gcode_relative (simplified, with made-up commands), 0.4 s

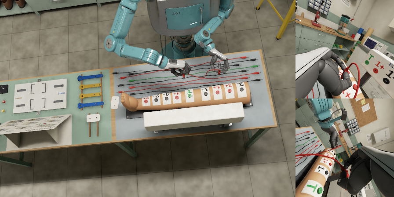R 446 -39 271, 40 30 -87, 1 94 34, 1, tips 17 34 106, 19 57 107, 7 44 66. L 437 150 214, 91 -17 -39, -18 -98 1, 1, tips 18 -35 106, 19 -57 108, 7 -44 66. Base. Camera 1070 -81 1808, -32 -10 -94, 8 99 -13

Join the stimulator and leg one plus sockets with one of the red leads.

T1 G91 G1 X0.0 Y0.0 Z0.0 A0.0 B0.0 C0.0 S0.0
T2 G91 G1 X60.3 Y-14.1 Z3.7 A0.6 B0.3 C0.0 S0.0
T2 M100 (thumb) 0.6 -0.9 0.1
